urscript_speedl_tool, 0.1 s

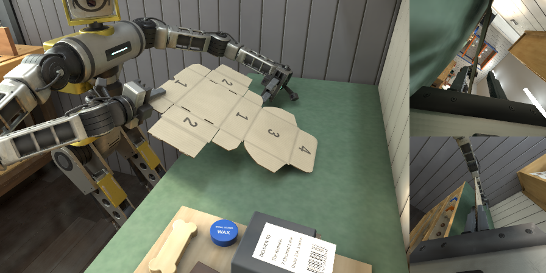R -134 319 753, 54 8 83, 36 -92 -15, 3. L 189 412 935, -46 -3 -89, 37 -92 -15, 44. Base. Camera 492, -2 52 85, 100 4 0

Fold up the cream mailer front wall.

speedl(in_tool([0.000, 0.000, 0.000, 0.00, 0.00, 0.00]), a=5) # right
rq_move(254) # right
speedl(in_tool([0.000, 0.000, 0.000, 0.00, 0.00, 0.00]), a=5) # left
rq_move(153) # left
set_base([0.000, 0.000, 0.00])
